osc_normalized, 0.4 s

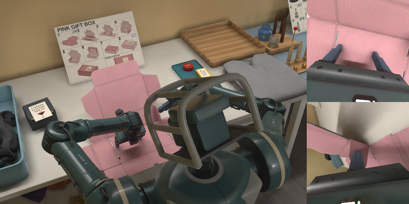R 591 -119 848, 38 67 -63, -26 -58 -77, 0. L 520 62 798, 46 1 -89, 3 -100 0, 90. Base. Camera -465 311 1823, 73 -27 -63, -39 -92 -4

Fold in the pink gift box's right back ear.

[0.106, 0.277, -0.127, 0.000, 0.000, 0.000, 0.99, 0.014, 0.004, -0.006, -0.002, 0.235, -0.001, -0.64, 0.000, 0.000, 0.000]
